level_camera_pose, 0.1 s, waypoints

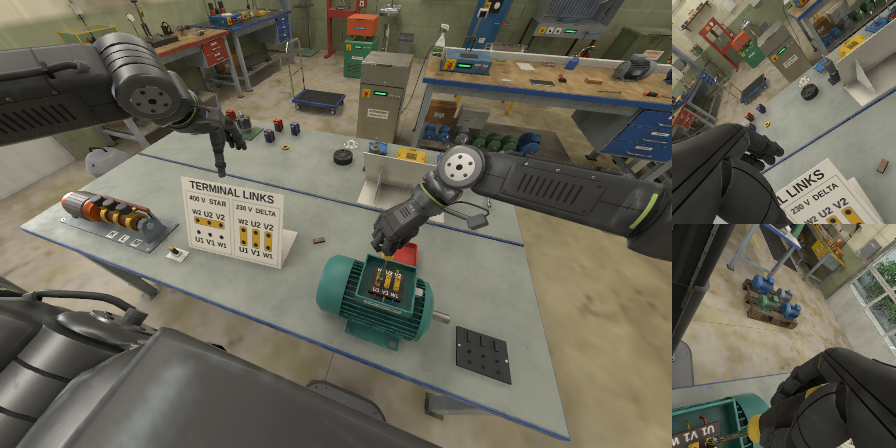R 121 400 269, 1 100 7, -94 3 -35, 21, tips 13 22 105, 19 52 105, 4 59 105, -10 51 102, -23 53 91. L -220 274 412, 0 100 0, -12 0 -99, 81, tips 13 10 103, 18 -89 104, 3 -90 105, -11 -90 102, -24 -88 86. Base. Camera 801, 0 77 64, 100 0 0
R530600317501600507406503465021t500500500i500500500m500500500r500500500l500500500 L445568353500600500488500401081t500500500i500500500m500500500r500500500l500500500 B500500500

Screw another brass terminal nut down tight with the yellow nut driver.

R529601317506600504408504538006t503528489i498486495m500488496r500496499l500499500 L445568353500600499487499401081 B499500500
